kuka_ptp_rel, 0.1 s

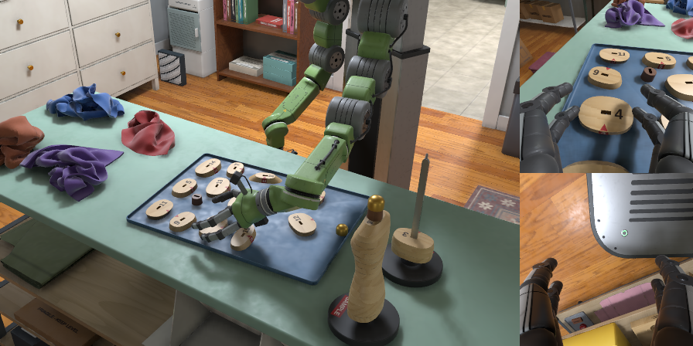R joints -8 -52 40 68 162 66 81, 179 -182 436, 0 0 -100, 0 100 0, 126, tips 18 -74 147, 18 74 147, -18 74 147, -18 -74 147. L joints 35 32 30 28 94 -105 36, 677 350 816, 54 -68 -49, -78 -63 1, 90, tips 18 53 147, 18 -53 146, -18 -46 148, -18 46 147. Torso joints 577. Base. Camera 1134 1383 1627, -42 -74 -52, -87 50 -1

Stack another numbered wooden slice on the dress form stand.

L: PTP_REL {A1 0.46, A2 -2.43, A3 3.69, A4 1.57, A5 0.29, A6 -1.26, A7 3.29}
L: GRIP(90.8)
